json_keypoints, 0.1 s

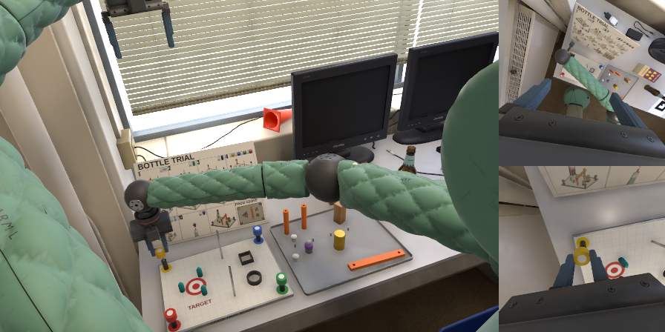R 889 216 833, 0 0 -100, -14 -99 0, 28. L 898 106 1413, 0 0 -100, 0 -100 0, 110. Base. Camera 67 251 1585, 77 -34 -54, -46 -88 -10
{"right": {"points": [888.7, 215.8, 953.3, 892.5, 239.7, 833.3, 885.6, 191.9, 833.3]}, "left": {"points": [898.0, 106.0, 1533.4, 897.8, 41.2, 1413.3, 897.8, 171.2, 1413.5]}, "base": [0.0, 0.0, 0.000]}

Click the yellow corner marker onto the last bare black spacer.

{"right": {"points": [888.9, 215.4, 949.6, 891.9, 233.7, 829.6, 886.6, 197.0, 829.6]}, "left": {"points": [897.5, 106.7, 1533.8, 897.3, 41.9, 1413.7, 897.3, 171.9, 1413.9]}}
